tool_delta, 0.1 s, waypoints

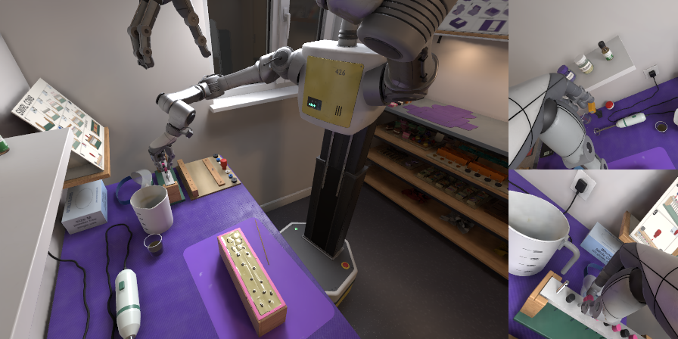R -365 546 787, -3 100 1, -89 -2 -46, 0, tips 16 38 135, 17 62 136, 7 48 70, -11 45 62. L -149 81 493, 0 100 0, 74 0 67, 104, tips 9 10 133, 25 -112 135, 6 -113 135, -11 -113 131. Base. Camera 687, -1 58 82, 100 1 0

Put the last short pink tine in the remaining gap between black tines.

R501499519500500500499t500504499i500496498m500500500r500500500 L500499501 B500500500
